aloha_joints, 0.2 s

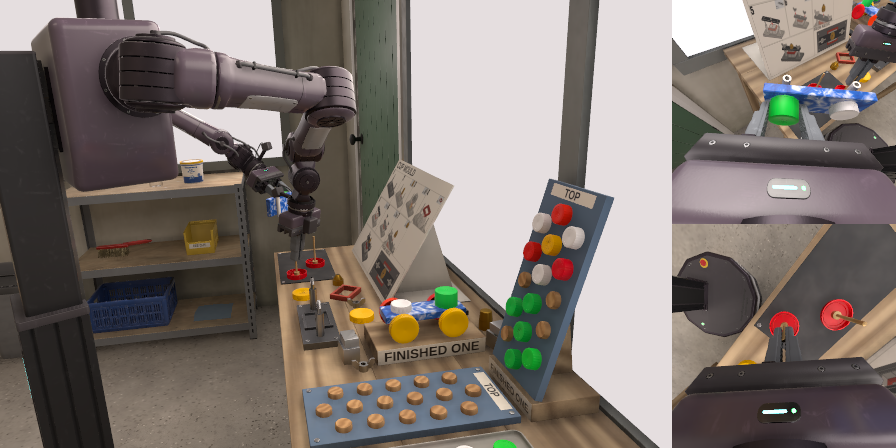R joints 82 8 -111 79 -57 3 54, 450 52 63, -7 19 -98, 95 31 0, 4. L joints 90 66 -124 83 -10 40 -119, 564 280 160, 33 -75 -57, -92 -40 0, 41. Torso joints 804. Base. Camera -162 -1026 474, 55 80 -26, 82 -58 -5
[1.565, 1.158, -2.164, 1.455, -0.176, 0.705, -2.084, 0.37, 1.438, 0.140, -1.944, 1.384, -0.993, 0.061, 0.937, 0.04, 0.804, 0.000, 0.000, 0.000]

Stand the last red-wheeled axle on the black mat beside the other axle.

[1.565, 1.159, -2.163, 1.456, -0.175, 0.706, -2.084, 0.28, 1.436, 0.141, -1.945, 1.385, -0.992, 0.059, 0.937, 0.22, 0.804, 0.000, 0.000, 0.000]
